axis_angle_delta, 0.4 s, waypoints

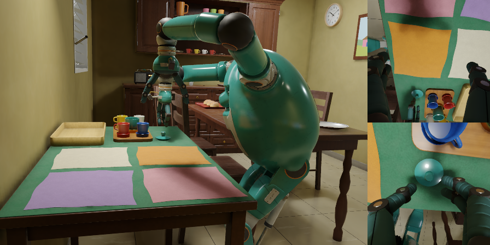R 424 -26 863, 1 -1 -100, 41 -91 2, 41, tips 0 -29 146, 12 29 147, -12 28 146. L 393 298 1001, 0 0 -100, 96 26 0, 126, tips 0 75 145, 12 -74 147, -12 -74 147. Base. Camera 302 1339 1105, 2 -98 -17, -100 -3 4

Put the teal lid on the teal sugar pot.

right position: 0.4 0.2 -4.5; rotation: 0.76 0.18 -0.62 0.7; gripper: 4.1; thumb: 0.0 0.0 -0.1; index: 0.0 0.0 0.0; middle: 0.0 0.1 0.0
left position: 0.0 0.0 0.0
base: 0.0 0.0 0.0
